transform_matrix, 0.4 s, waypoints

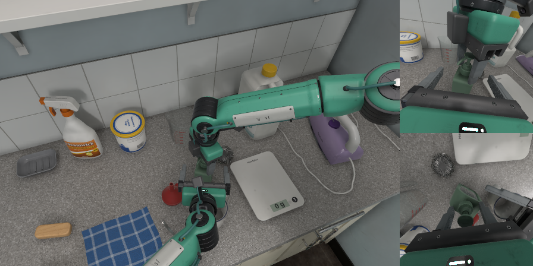R 646 137 1030, 0 -1 -100, -100 -10 1, 60. L 618 148 1033, 86 -40 -31, -42 -91 1, 110. Camera 251 330 1717, 57 -25 -78, -37 -93 3
right matrix: 0.097 -0.995 -0.004 0.646 -0.995 -0.097 -0.011 0.137 0.011 0.005 -1.000 1.030; gripper: 0.060
left matrix: 0.285 -0.416 0.864 0.618 -0.117 -0.909 -0.399 0.148 0.951 0.013 -0.307 1.033; gripper: 0.110

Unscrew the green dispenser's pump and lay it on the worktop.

right matrix: 0.097 -0.995 -0.004 0.645 -0.995 -0.097 -0.011 0.137 0.011 0.005 -1.000 1.031; gripper: 0.022
left matrix: 0.284 -0.416 0.864 0.618 -0.117 -0.909 -0.399 0.149 0.952 0.013 -0.307 1.034
